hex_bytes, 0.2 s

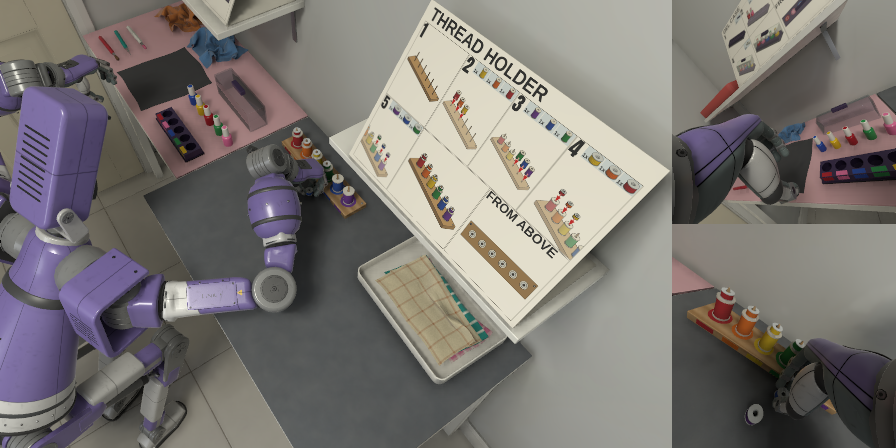R -73 1054 833, 3 100 2, 82 -4 57, 13, tips 15 32 124, 21 59 126, 4 61 125, -13 55 122. L -597 879 1022, 16 94 30, -44 34 -83, 40, tips 15 -19 124, 21 -74 126, 4 -74 125, -13 -74 122. Base. Camera 1081, 0 83 56, 100 0 0

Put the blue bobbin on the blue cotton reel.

7EE80B7407FF7FF81DFFF80080080080080080080080080080080080080080080080080080095E800800800800800800800800800800800800800800800
